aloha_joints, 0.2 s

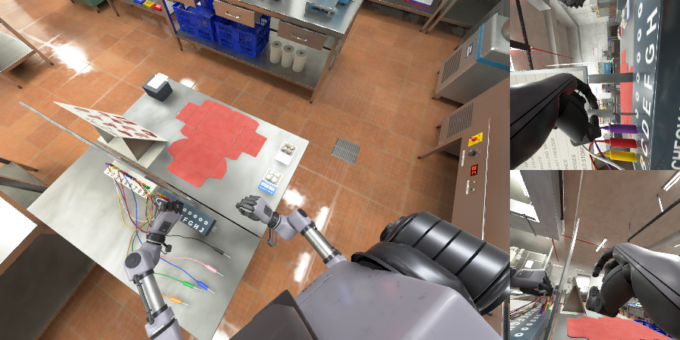R joints -33 -3 106 137 -45 -118, 333 -34 175, 73 63 -28, 44 -10 89, 8, tips 15 30 108, 22 63 109, 5 43 74, -11 40 66, -27 38 60. L joints -3 17 95 98 -47 -140, 519 185 127, 88 -24 -41, 7 92 -38, 1, tips 13 -34 108, 22 -55 110, 5 -45 62, -12 -43 56, -28 -41 51. Torso joints 577. Base. Head -34 69. Camera 206 -32 861, 30 -20 -93, -57 -82 0
[-0.058, 0.289, 1.651, 1.708, -0.828, -2.435, 0.01, 0.013, -0.034, 0.108, 0.022, -0.055, 0.110, 0.005, -0.045, 0.062, -0.012, -0.043, 0.056, -0.028, -0.041, 0.051, -0.573, -0.060, 1.842, 2.396, -0.787, -2.068, 0.08, 0.015, 0.030, 0.108, 0.022, 0.063, 0.109, 0.005, 0.043, 0.074, -0.011, 0.040, 0.066, -0.027, 0.038, 0.060, 0.577, 0.000, 0.000, 0.000, -0.601, 1.201]

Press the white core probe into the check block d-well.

[-0.055, 0.288, 1.639, 1.715, -0.830, -2.448, 0.00, 0.017, -0.046, 0.103, 0.021, -0.044, 0.103, 0.005, -0.045, 0.062, -0.012, -0.044, 0.055, -0.027, -0.040, 0.051, -0.572, -0.060, 1.842, 2.396, -0.787, -2.067, 0.09, 0.015, 0.030, 0.108, 0.022, 0.063, 0.109, 0.005, 0.043, 0.074, -0.012, 0.041, 0.066, -0.027, 0.038, 0.059, 0.577, 0.000, 0.000, 0.000, -0.600, 1.201]
